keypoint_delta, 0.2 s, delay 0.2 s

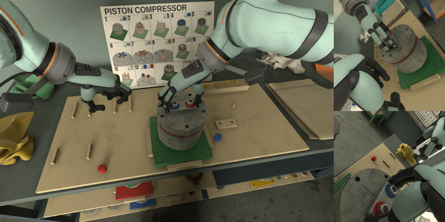R 38 283 244, 1 100 -1, -99 0 -16, 60, tips 13 2 105, 18 74 105, 3 75 105. L -120 261 221, 0 100 0, -89 0 -46, 15, tips 14 -20 91, 14 -58 91, 5 -37 62. Base. Head -1 37. Camera 459, 0 78 63, 100 0 0

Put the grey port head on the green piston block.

R500502500479500496520500503t503537493i499476497m501485498 L500500500496500498504500502t500500500i500500500m500500500 B500500500
